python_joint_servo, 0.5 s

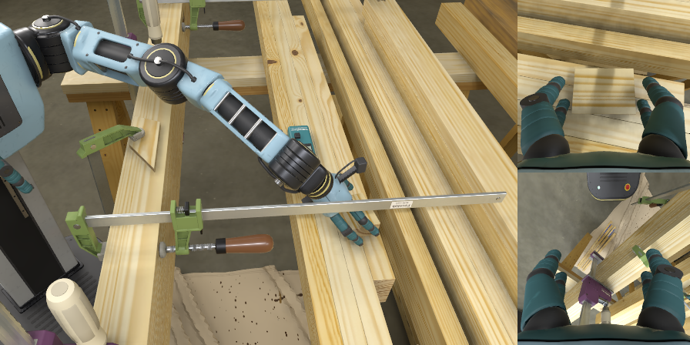R joints 143 27 -111 96 136 -93 -29, 398 -81 1081, 0 0 -100, 0 100 0, 112, tips 19 -66 131, 19 66 131, -19 66 131, -19 -66 131. L joints 93 22 -123 30 -99 61 -17, 714 437 842, 35 52 -78, 82 -57 -1, 105, tips 19 61 131, 19 -60 131, -19 -60 131, -19 60 131. Torso joints 581. Camera 924 -114 1515, -45 54 -71, 76 65 1
right.servo_j([2.499, 0.473, -1.935, 1.679, 2.376, -1.620, -0.501])
right.gripper.move(0.112)
right.move_thumb(0.019, -0.066, 0.131)
right.move_index(0.019, 0.066, 0.131)
right.move_middle(-0.019, 0.066, 0.131)
right.move_ring(-0.019, -0.066, 0.131)
left.servo_j([1.625, 0.388, -2.139, 0.528, -1.731, 1.069, -0.290])
left.gripper.move(0.105)
left.move_thumb(0.019, 0.061, 0.131)
left.move_index(0.019, -0.060, 0.131)
left.move_middle(-0.019, -0.060, 0.131)
left.move_ring(-0.019, 0.060, 0.131)
torso.move(0.581)

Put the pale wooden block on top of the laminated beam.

right.servo_j([2.499, 0.474, -1.935, 1.679, 2.376, -1.621, -0.501])
left.servo_j([1.602, 0.375, -2.136, 0.502, -1.731, 1.054, -0.292])
left.gripper.move(0.106)
left.move_index(0.019, -0.061, 0.131)
left.move_middle(-0.019, -0.061, 0.131)
left.move_ring(-0.019, 0.061, 0.131)
